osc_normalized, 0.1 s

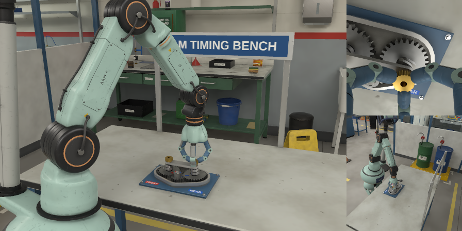R 400 -108 71, 0 0 -100, -5 -100 0, 22, tips 0 -19 132, 16 9 132, -16 9 132. Base. Camera -507 -695 581, 77 57 -29, 59 -80 -2

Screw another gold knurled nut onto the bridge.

[0.000, 0.000, 0.000, -0.001, -0.001, -0.340, 0.90, 0.000, 0.000, 0.000, 0.000, 0.000, 0.000, 0.000, 0.000, 0.000, 0.000, 0.000, 0.000]
